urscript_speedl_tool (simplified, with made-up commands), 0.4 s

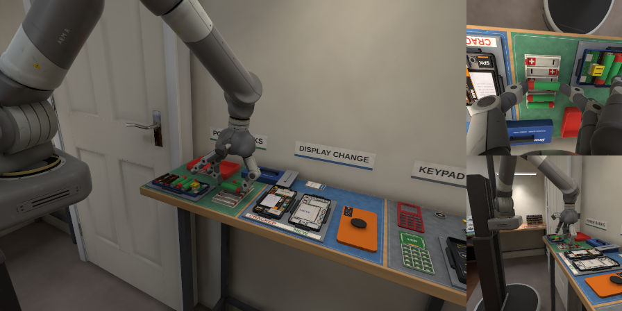R 4 359 729, -9 100 4, -88 -10 47, 59, tips 0 -43 175, 30 122 159, 0 40 178, -30 102 174. Base. Camera 406, 1 35 94, 100 -2 0

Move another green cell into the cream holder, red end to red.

speedl(in_tool([-0.001, -0.008, 0.020, -0.01, -0.01, 0.00]), a=5)
rq_move(180)
set_thumb([0.000, 0.000, 0.000])
set_index([0.000, 0.000, 0.000])
set_middle([0.000, 0.000, 0.000])
set_ring([0.000, 0.000, 0.000])
set_base([0.000, 0.000, 0.000])
